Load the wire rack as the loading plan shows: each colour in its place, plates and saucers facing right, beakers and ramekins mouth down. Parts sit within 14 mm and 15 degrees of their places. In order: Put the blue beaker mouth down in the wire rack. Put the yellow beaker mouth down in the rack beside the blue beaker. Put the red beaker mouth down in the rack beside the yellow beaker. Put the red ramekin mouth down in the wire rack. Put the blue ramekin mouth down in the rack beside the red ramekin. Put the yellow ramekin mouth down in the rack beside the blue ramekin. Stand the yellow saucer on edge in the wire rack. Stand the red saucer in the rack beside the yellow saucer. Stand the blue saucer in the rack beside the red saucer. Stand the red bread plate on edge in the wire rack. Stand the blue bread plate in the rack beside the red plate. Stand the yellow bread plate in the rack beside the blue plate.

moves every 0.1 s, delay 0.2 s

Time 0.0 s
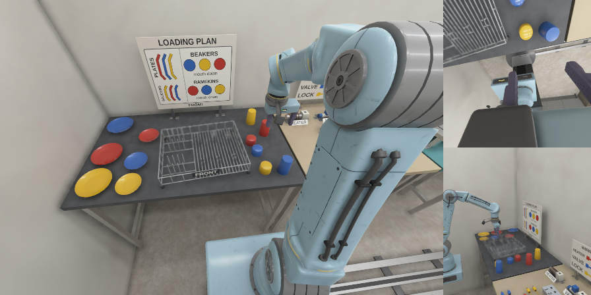C547 R542598370500600500599500512072e544519293

hold
R504505500
R511514500
R520526499
R528537499
R532543499
R533546499
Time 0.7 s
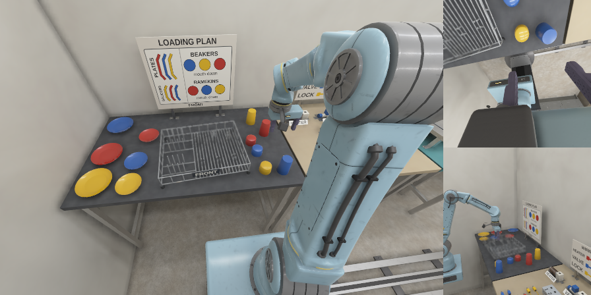C547 R550608370500600500599500512072e546520298

R529548499
R523549499
R515547499
R507539499
R501524500
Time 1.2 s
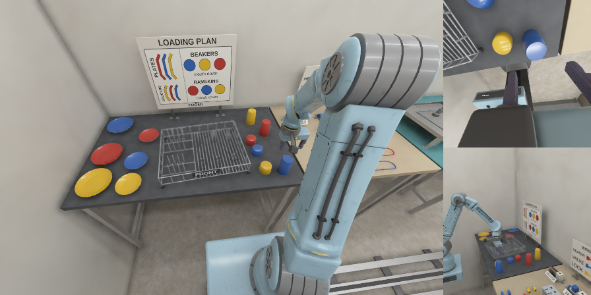C547 R564634369500600500599500513072e552527312

R499512500
hold
hold
hold
R501501500
R503507500499500500500
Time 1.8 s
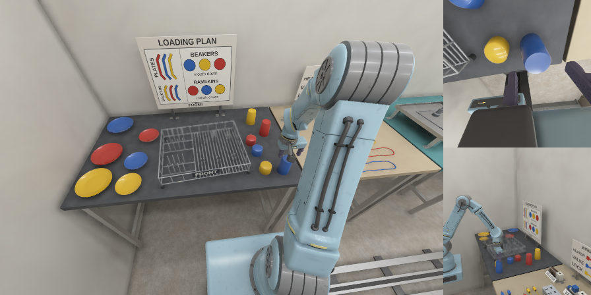C547 R564641369500600500599500512072e553529316

R504514500
R504519500
R504522499
R503522500
R502520500500500500473
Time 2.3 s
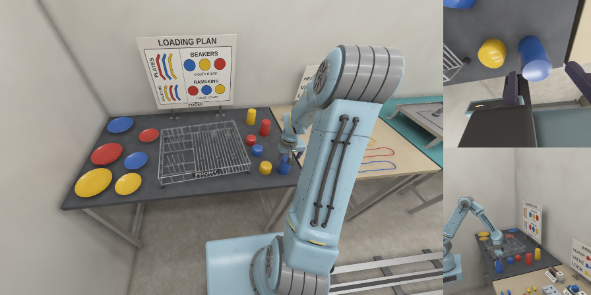C547 R566648369500600499599500512072e555533322

R501512500
R501505500
hold
hold
hold
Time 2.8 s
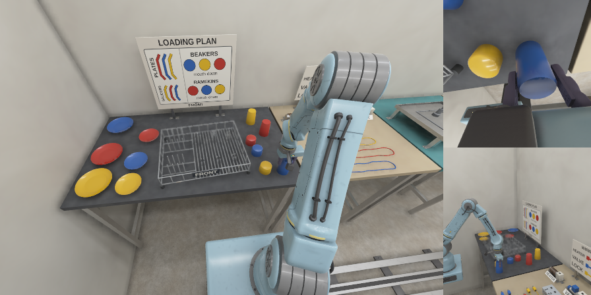C547 R566654370500600499599500512050e557536326

hold
R500489500500500500490
R499477500
R496463502
R490456505499500500500
R475462510
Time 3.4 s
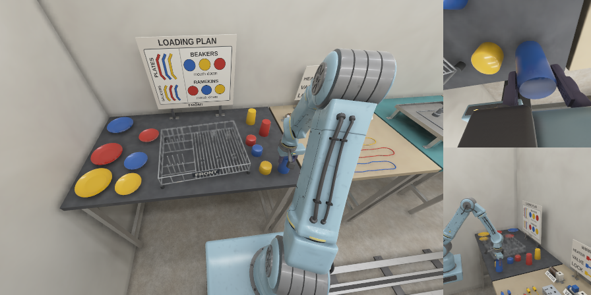C547 R566648370500600499599500512050e555531320

R461474516
R452485520
R450491520
R448495521
R449496521
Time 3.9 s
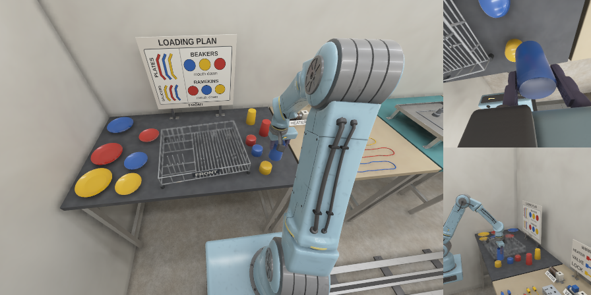C547 R548632377500600498599500512050e544529316

R448496521
R449495520
R450495520
R450496520
R450496520
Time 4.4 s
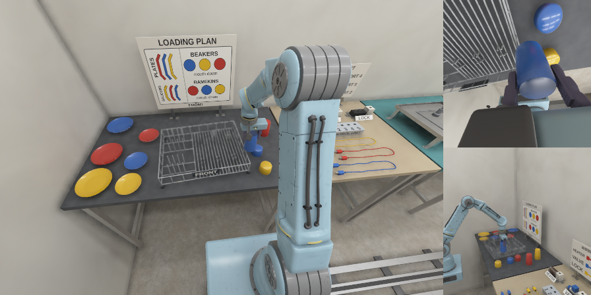C547 R520630387500600498599500512050e532534323

R450495520
R449495520501500500500
R449496520
R449496520
R449496521500500500500
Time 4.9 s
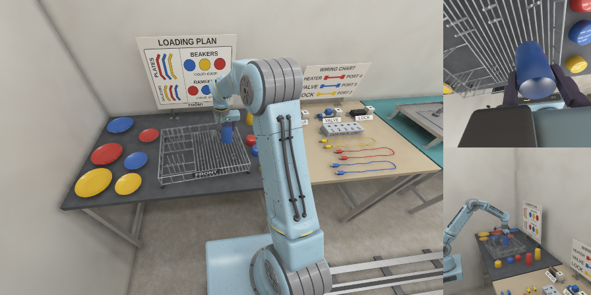C547 R493627398500600499599500513050e519543331

R449496521
R452499519
R464507514
R479513508
R492510504
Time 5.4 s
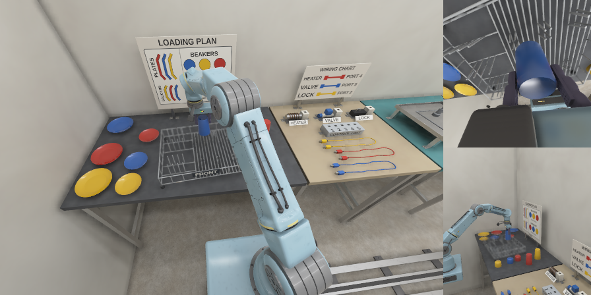C547 R466626408500600499599500513050e504559340

R498504502
R500501500
hold
hold
hold
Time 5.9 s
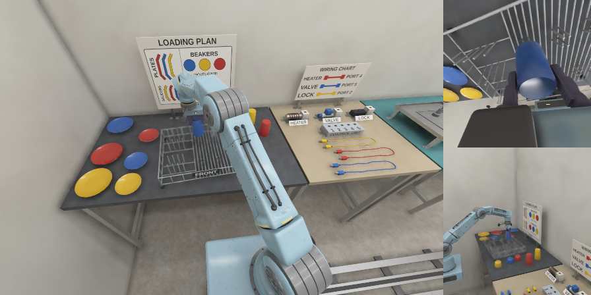C547 R463630410500600499599500512050e502562341

R502508500500500499500
R503519500501500499500
R502530500
R501534500
R500531500
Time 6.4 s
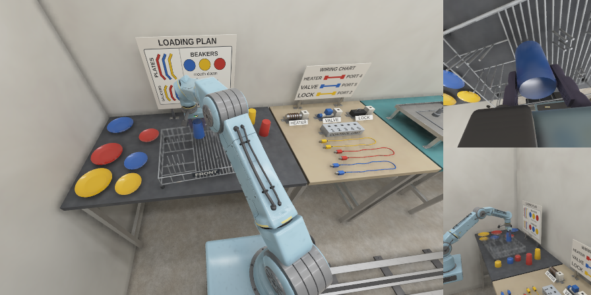C547 R463637410501600500599500512050e502563342

R500524500500500500512
R500511500
R501504500
hold
R500501500
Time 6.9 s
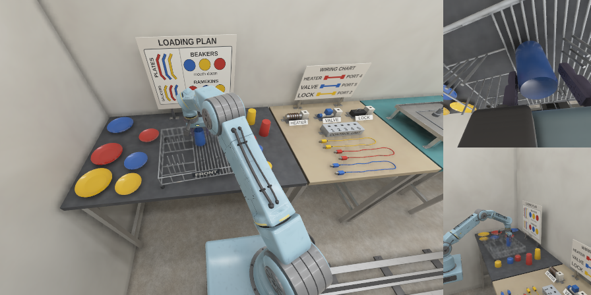C547 R463648410500600500599500513062e501567345

hold
hold
R499490500
R498479500500500499510
R502468502502499500500
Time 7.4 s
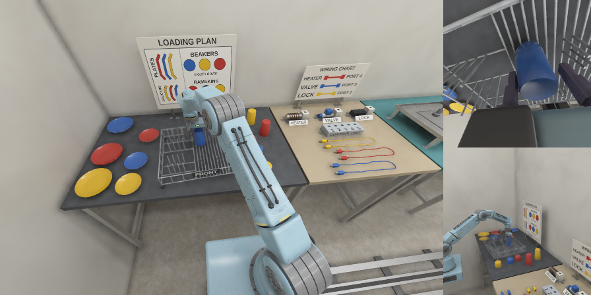C547 R463648410501600500599499512062e501567345

R509465507503499501500
R524475517505498501500
R537491526506497501500
R544501530506497501500
R545502530507498502500
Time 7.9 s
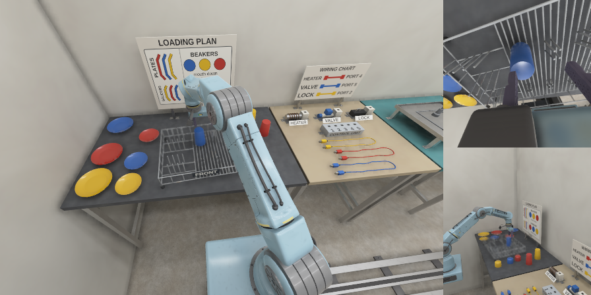C547 R472634416500600507599499516072e507561343

R543503529507498502500
R545503530507497502500
R544503529507497501500
R543502529507497501500
R544502530507497502500
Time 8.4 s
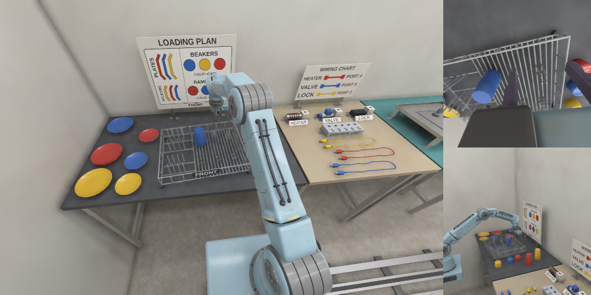C547 R496635433496598519598500521072e521562349

R544503530507498502500
R544503529507498501500
R542503529507497501500
R542503528507497502500
R541504527507498502500
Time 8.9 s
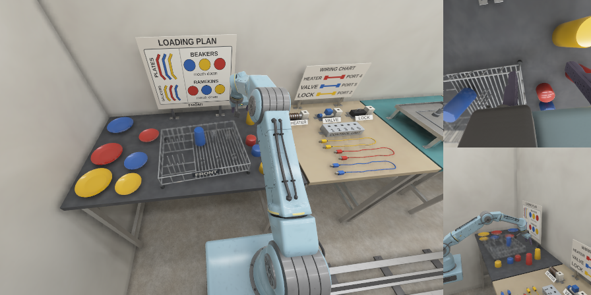C547 R519636449492595531597500526072e536568355

R533505522506498501500
R524506517504499501500
R514505510
R505503503501500500500
hold
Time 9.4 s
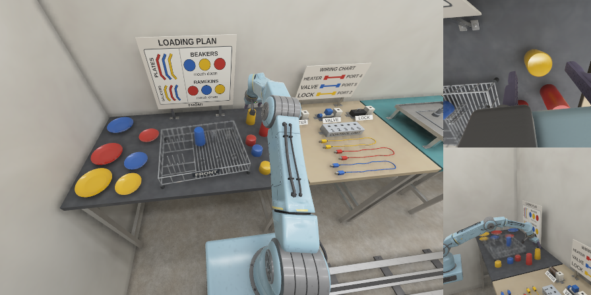C547 R535639460489592538596500529072e546578360

hold
hold
hold
R501508502
R503516503
R504522503
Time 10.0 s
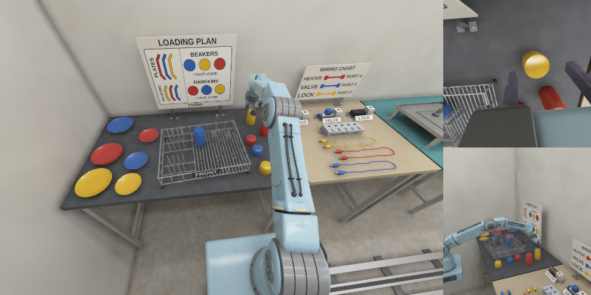C547 R535639460489591539596500529072e546579361

R503523502
R503524501
R502521501500500500473
R502512500
R500505500
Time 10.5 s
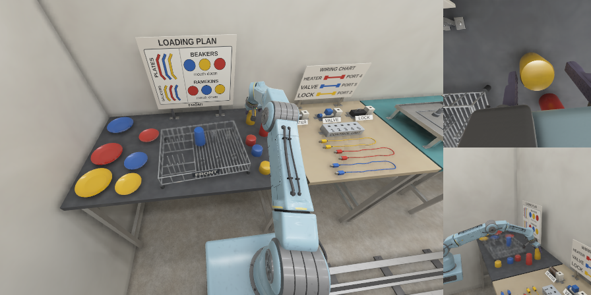C547 R537651461489591539596500529072e547585363

R500501500
hold
hold
hold
hold
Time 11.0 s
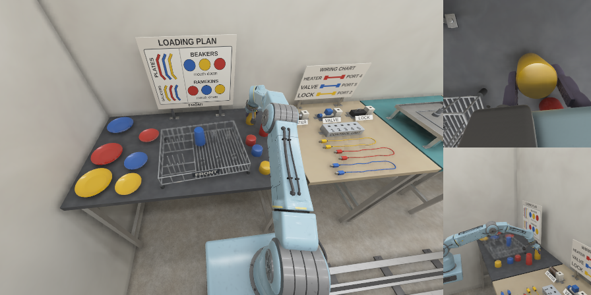C547 R537654461489591539596500529050e547585363

R500490500500500500490
R499478500
R497463498
R493456494
R482459485
R470471474
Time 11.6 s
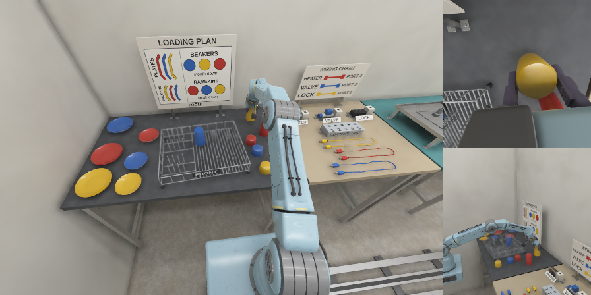C547 R536640460489591539596500529049e546578360

R462482468
R460488466
R459492466
R458492465
R459492465
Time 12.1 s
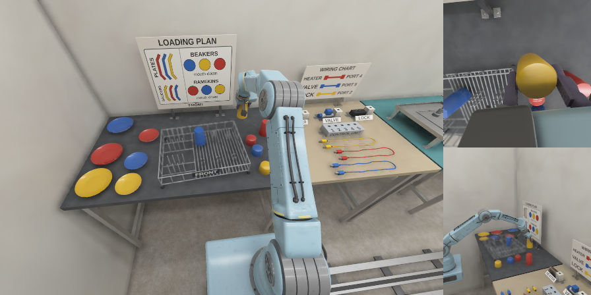C547 R516630444489591539596500529049e537557348

R461493466e481478478
R460493466e481480478
R458492465
R459493466
R461497467
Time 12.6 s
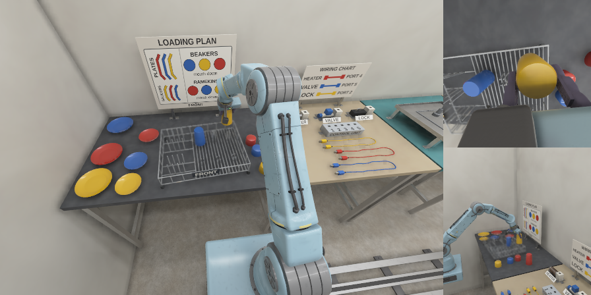C547 R495626425489591539596500528049e525545336

R472505476
R484512486
R493511495
R497505498
hold
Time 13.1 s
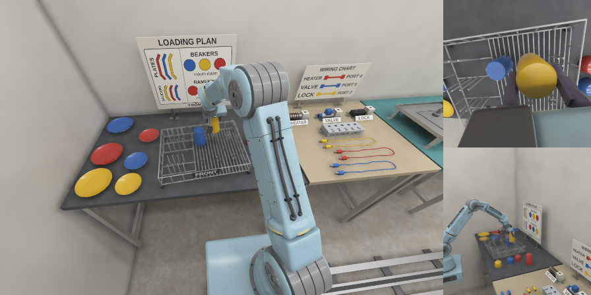C547 R482629413489591539596500529049e517542330

hold
hold
hold
R501509500
R502519500
R502530500
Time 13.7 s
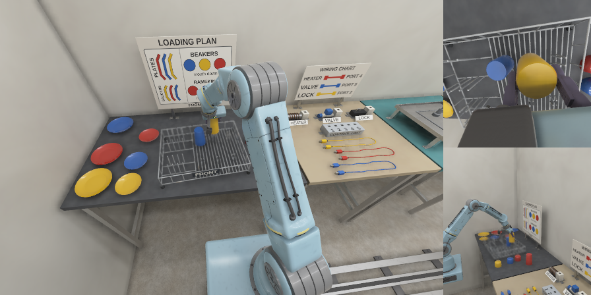C547 R482631413489591539596500529049e517542330

R501535500
R500533500
R500524501500500500512
R501512500
hold
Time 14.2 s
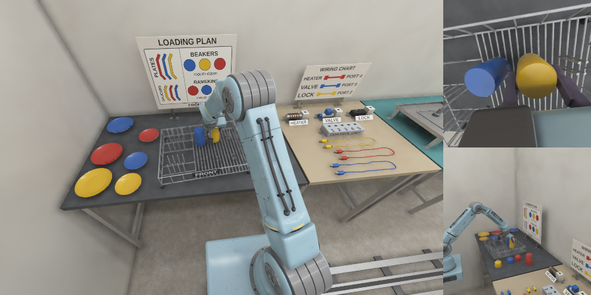C547 R482647414489591539596500529050e514549336

R500501500
hold
hold
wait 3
R498491499
R497481499500500500510
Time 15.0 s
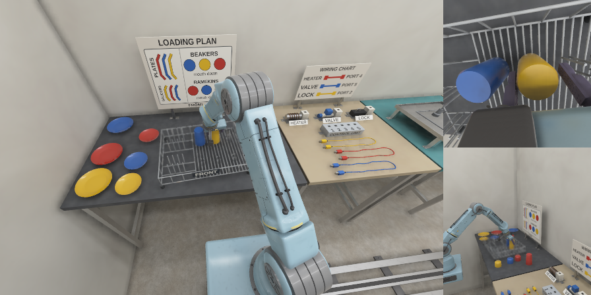C547 R482648414489591539596500529062e514550337

R501469500499499500500
R509465502497499499500
R527475507495498498500
R541492511493497497500
R550502514492496497500
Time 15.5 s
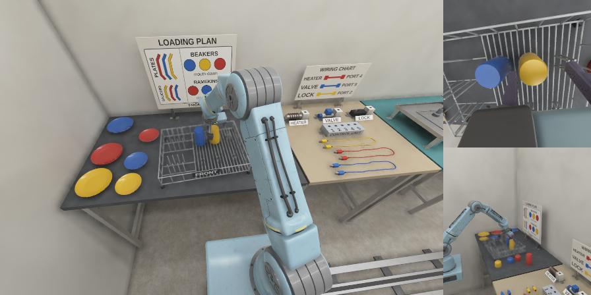C547 R484635414489593536595500530072e520544333

R549504513492496498500
R550504512492497497500
R551505513492497497500
R549504513493497497500
R550504513493497497500
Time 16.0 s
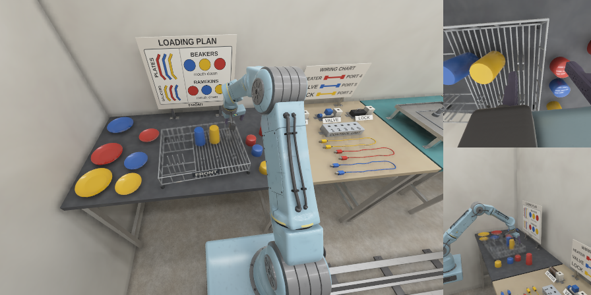C547 R511636421493597522593499536072e535549341

R549504513493497497500
R549504513493497497500
R549504513493497497500
R547505512493497498500
R537507509494497498500
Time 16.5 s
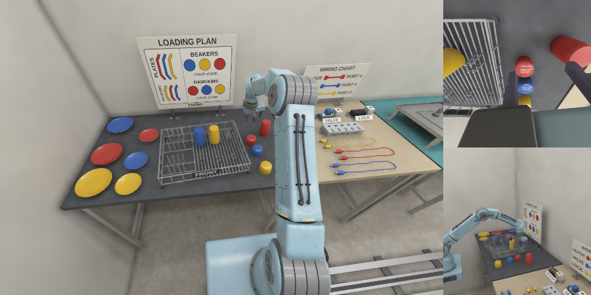C547 R537637429497600508591499542072e547559350

R528507507496498498500
R515505504498499499500
R505503501
hold
hold
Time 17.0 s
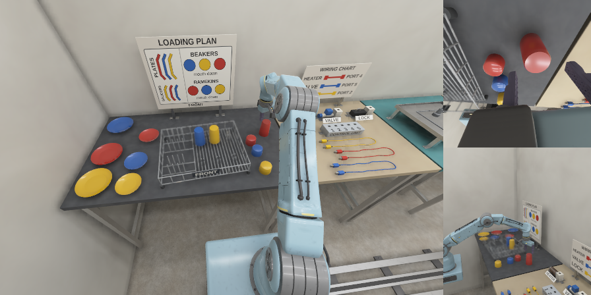C547 R553640432500600500589500545072e552567354

hold
hold
R501507502
R503514503
R503521502499500499500
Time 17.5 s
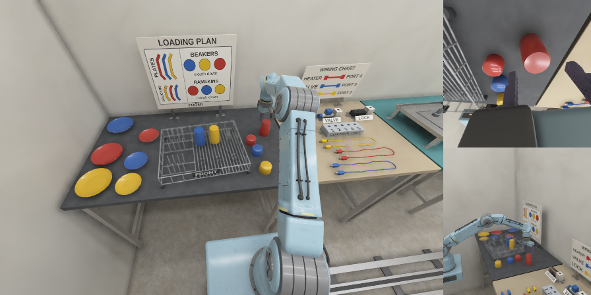C547 R553641433500600501589500545072e552567355

R503522501
R502522501
R503519502500500500473
R501511500
R500505500
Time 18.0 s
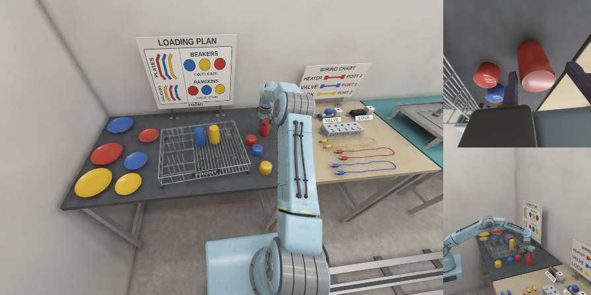C547 R554653434500600500589500545071e553573358

R500500500
hold
hold
hold
R500500500500500500490
hold
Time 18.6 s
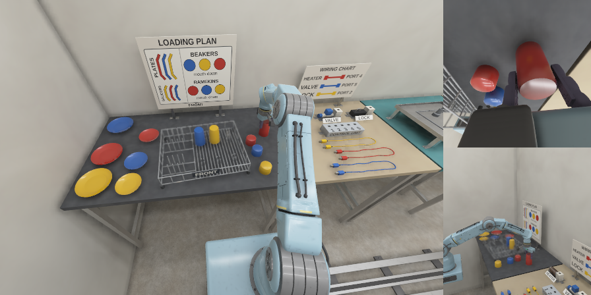C547 R554654434500600500589500545050e553574358

hold
R500490500500499500500
R498478500500497500500
R491465497500493500500
R480460493500489500500
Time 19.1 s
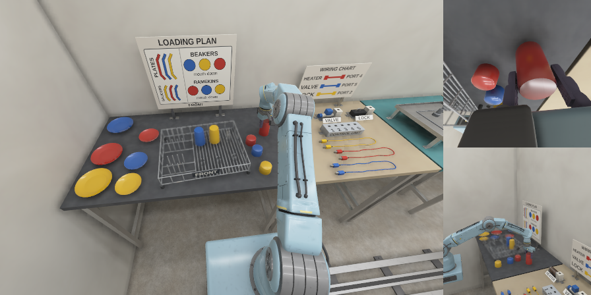C547 R554649434500600500588500547050e553572357

R467465488500488500500
R457474484500488500500
R451481481500488500500
R450484480500488500500
R451486481499488500500
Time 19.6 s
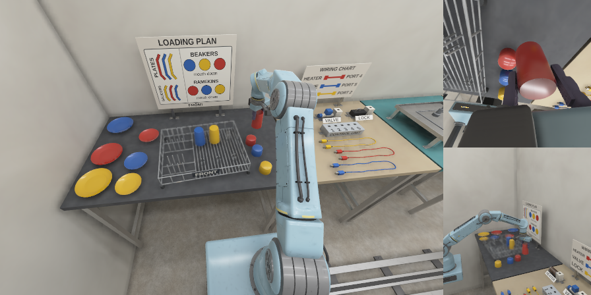C547 R536633426500600500576500565050e545558349

R450486481499488500500
R450486481500489500500
R451488481500489500500
R464499486500490500500
R478509492500492500500
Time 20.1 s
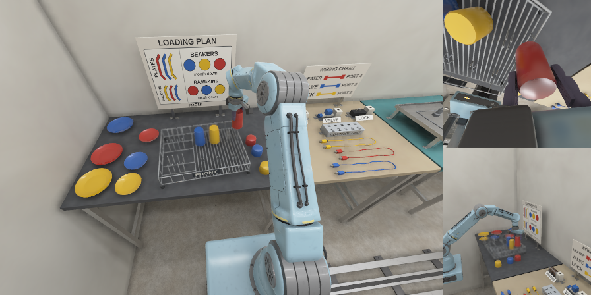C547 R509626416501600500561500579050e533550343

R492509497
R497504499
hold
hold
R501500500
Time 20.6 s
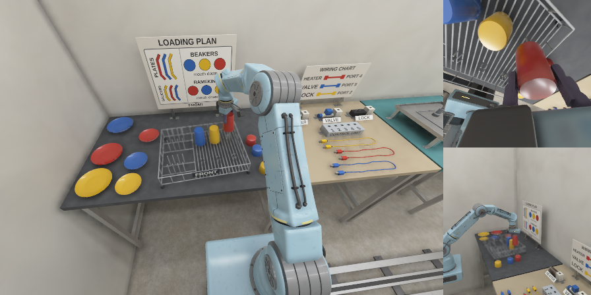C547 R503629413501600500555500584050e531551342

hold
hold
hold
R500509500
R500520500500499500500
R500531500
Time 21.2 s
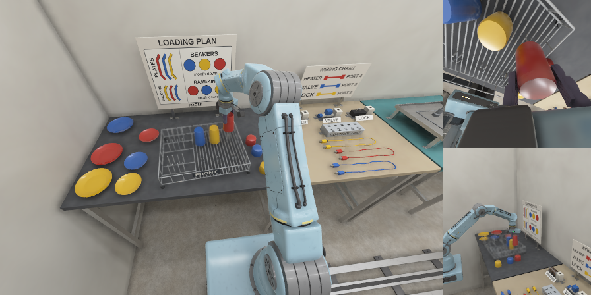C547 R503631414501600500555500583050e531551343

R500535500
R500532500
R500523501501500500512
R500513500
R500505500
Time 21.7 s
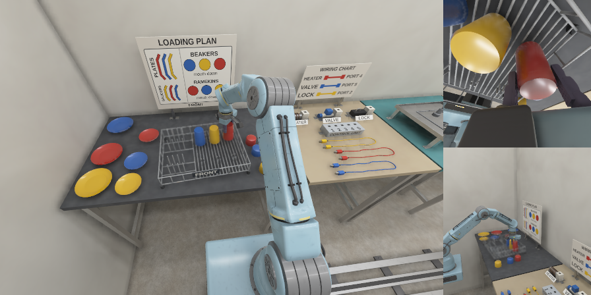C547 R503647414501600500554500584053e530557348

hold
hold
hold
R499490498
R498478497500499500509e505490493
R500464497500497500500e507485489
